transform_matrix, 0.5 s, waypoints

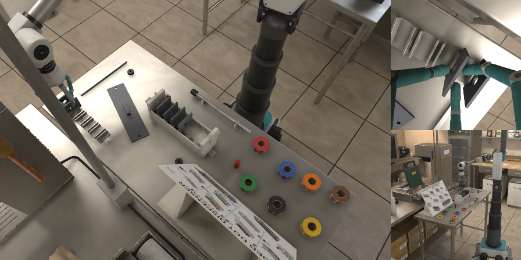R 546 -557 59, 0 0 -100, -19 -98 0, 21, tips 0 -17 199, 14 9 199, -15 8 200. Base. Camera 871 145 998, -43 -23 -88, -49 87 1
matrix: 0.981 -0.192 0.004 0.546 -0.192 -0.981 -0.005 -0.557 0.005 0.004 -1.000 0.059; gripper: 0.021; thumb: 0.000 -0.017 0.199; index: 0.014 0.009 0.199; middle: -0.015 0.008 0.200
base: 0.000 0.000 0.000

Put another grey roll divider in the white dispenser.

matrix: 0.981 -0.192 0.005 0.547 -0.192 -0.981 -0.005 -0.557 0.006 0.004 -1.000 0.059; gripper: 0.004; thumb: 0.000 -0.007 0.199; index: 0.007 0.004 0.199; middle: -0.007 0.004 0.200
